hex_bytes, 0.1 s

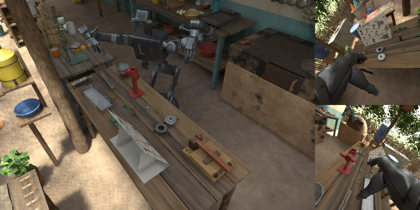R -489 840 1574, 31 94 -15, 55 -30 -78, 96, tips 15 -12 123, 23 106 124, 6 106 125, -10 40 66, -21 39 60. L 174 774 1328, 0 100 0, 41 0 91, 96, tips 15 12 123, 21 -106 124, 4 -106 125, -13 -107 122, -28 -104 102. Base. Camera 1171, -3 67 74, 100 5 0

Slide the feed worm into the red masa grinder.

7AB7A282E81B7F18000008008008007FF7D980D7FF7F3800800800800800800800800800800800800800000800800800800800800800800800800800800800800800800800800
